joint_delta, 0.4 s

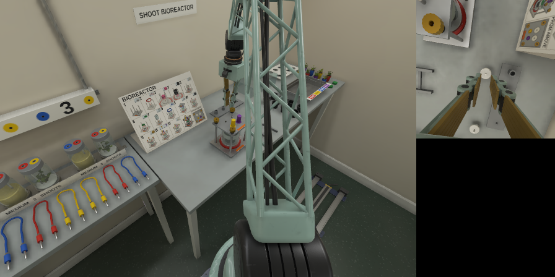R joints 42 44 91 0 45 43, 655 -563 120, -1 1 -100, 100 9 -1, 24. Torso joints 154. Base. Camera 41 155 738, 54 -48 -69, -67 -74 0

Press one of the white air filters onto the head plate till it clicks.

R500519519500451500500 B500500500
